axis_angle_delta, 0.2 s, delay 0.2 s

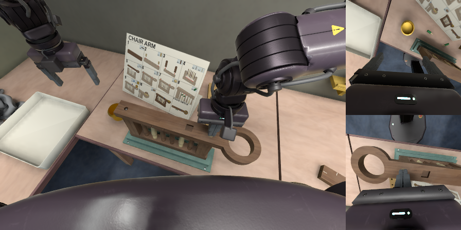R 302 -129 281, -8 1 -100, 15 99 0, 0. L 475 294 334, 0 0 -100, 0 -100 0, 110. Base. Camera 123 -2 684, 51 -2 -86, -4 -100 0

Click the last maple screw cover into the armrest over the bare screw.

right position: 0.0 0.0 -0.1; gripper: 4.0
left position: 0.0 0.0 0.0; rotation: 0.45 0.89 -0.12 0.1
base: 0.0 0.0 0.0
